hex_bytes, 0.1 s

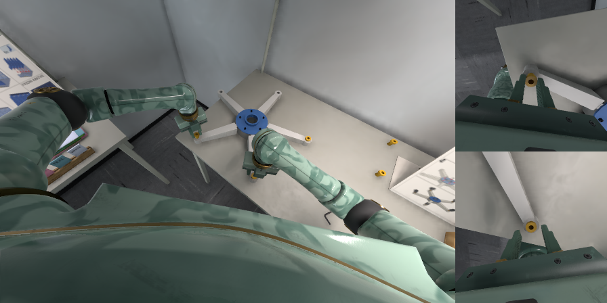R 106 548 193, -1 100 0, 98 1 -20, 42. L -139 559 380, 1 100 0, 88 -1 47, 23. Base. Camera 617, 0 89 46, 100 0 0

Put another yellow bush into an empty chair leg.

8008008008008008009ED8017FE822800800800FF5800800800
